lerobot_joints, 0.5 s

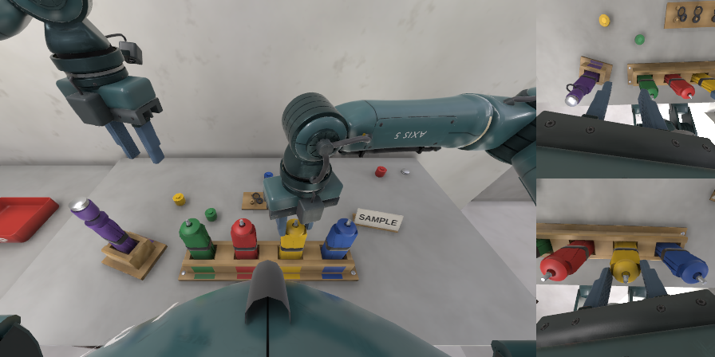R joints 94 27 -86 125 -83 93 -96, 308 -52 174, 0 0 -100, 25 -97 0, 43. L joints 118 54 -93 114 113 -101 47, 382 217 290, 0 0 -100, -26 -97 0, 41. Torso joints 347. Base. Head 0 45. Camera 110 0 498, 71 0 -71, 0 -100 0
{"right_j1.pos": 94.2, "right_j2.pos": 26.6, "right_j3.pos": -85.7, "right_j4.pos": 125.3, "right_j5.pos": -83.3, "right_j6.pos": 93.0, "right_j7.pos": -95.7, "right_grip.pos": 39, "left_j1.pos": 117.9, "left_j2.pos": 53.6, "left_j3.pos": -93.3, "left_j4.pos": 113.7, "left_j5.pos": 113.1, "left_j6.pos": -100.7, "left_j7.pos": 46.8, "left_grip.pos": 38, "t1.pos": 347.4, "forward.pos": 0.0, "left.pos": 0.0, "turn_left.pos": 0.0, "pan.pos": -0.1, "tilt.pos": 45.0}

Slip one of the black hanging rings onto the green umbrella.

{"right_j1.pos": 97.5, "right_j2.pos": 27.1, "right_j3.pos": -82.0, "right_j4.pos": 124.6, "right_j5.pos": -77.9, "right_j6.pos": 95.7, "right_j7.pos": -96.2, "right_grip.pos": 46, "left_j1.pos": 111.6, "left_j2.pos": 37.6, "left_j3.pos": -96.7, "left_j4.pos": 105.9, "left_j5.pos": 108.3, "left_j6.pos": -91.8, "left_j7.pos": 56.6, "left_grip.pos": 30, "t1.pos": 347.4, "forward.pos": 0.1, "left.pos": 0.0, "turn_left.pos": 0.0, "pan.pos": -0.1, "tilt.pos": 45.0}
